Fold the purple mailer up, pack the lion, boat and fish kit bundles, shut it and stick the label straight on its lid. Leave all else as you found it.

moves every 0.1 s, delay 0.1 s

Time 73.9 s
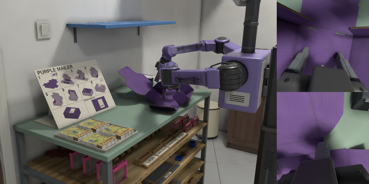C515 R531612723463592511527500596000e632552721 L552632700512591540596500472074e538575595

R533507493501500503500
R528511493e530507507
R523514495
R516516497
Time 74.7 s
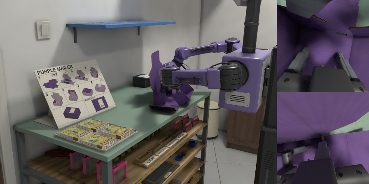C515 R546614719459590512527500596000e650553726 L552632700511591540596500472074e538575595

hold
hold
R496512504 L497492481494500502500
R496513504 L494472462489500503500e482474480
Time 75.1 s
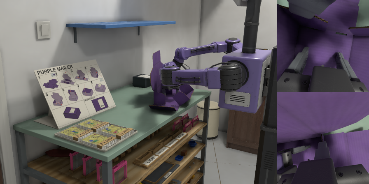C515 R546614719459590512527500596000e650553726 L552632700511591540596500472074e539576595

Re496502500 L492452447483499505500e481458477
R498510501 L495442441479499506500e488450483
L504446437476500506500e494448486
L512456435476500506500e497451485
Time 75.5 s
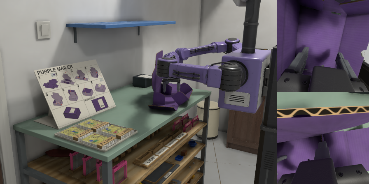C515 R546615719459590512527500596000e650553726 L551617682505597522596501473074e533564588

L520478434481500505500e494463478
L523499437486500503500e491477474
L513513456e492492481
L498516480495500500500e495502491
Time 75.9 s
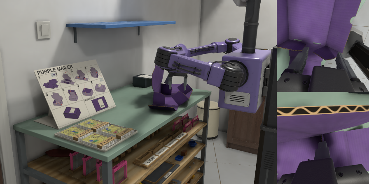C515 R546615719459590512527500596000e650553726 L557610660500600503596501472074e530551581

L485512498e498506499
L478506505e499506501
L476502507e499505500
L474502507e499505500
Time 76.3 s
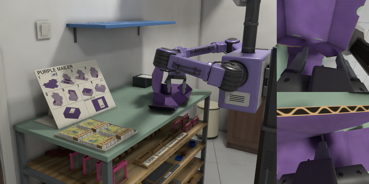C515 R546615719459590512527500596000e650553726 L554613658500600500596500472075e529552579

L474505508e499507501
L474508508
L476511508
L478513507500500502497
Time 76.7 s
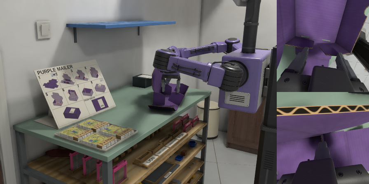C515 R546615719459590512527500596000e650553726 L546613661501600500596499472074e529554579

L484514506
L491515505500498502504
L498514506500491502500
L502514509500484502508e504501508
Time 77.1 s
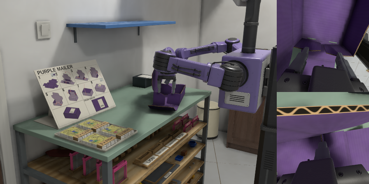C515 R546615719459590512527500596000e650553726 L540615662500600500596500473073e529555579

L505513510500480503500e505500509
L506515510500480503506
L506515508500483504500
L504515506500488504500
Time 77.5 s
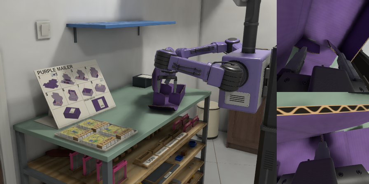C515 R546615719458590512527500596000e650553726 L542615665500600501600500495083e530554582

L502514504500493503500
hold
hold
L500512501
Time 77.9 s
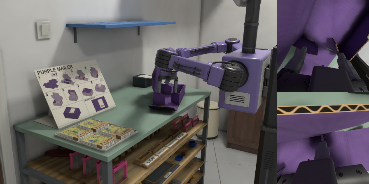C515 R546615719458590512527500596000e650553726 L542616666500600502600500503084e531553583

hold
hold
R506496511496499496500
R516484522492499493500
R527479538487499490500
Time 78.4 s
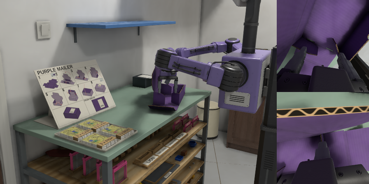C515 R547615721461591510527501596000e650553726 L542616667500600502600500503084e531553583

R533481548483499488500e512501501
R532495556481498488500e502508502
R527508560480497490500
R523518562479497493500
